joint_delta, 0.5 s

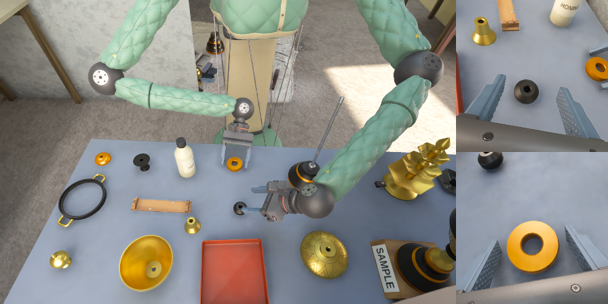R joints 39 47 -89 124 -9 -91 -77, 580 -183 15, 72 -24 -65, -31 -95 0, 81. L joints 68 16 -91 69 -55 63 -87, 785 -162 99, -42 -66 -62, -85 53 0, 65. Torso joints 797. Base. Camera 1137 -276 792, -62 7 -78, 12 99 0

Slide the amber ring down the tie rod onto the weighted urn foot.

R507501492500500500506471 L501500500501500500501500 T499 B500500500
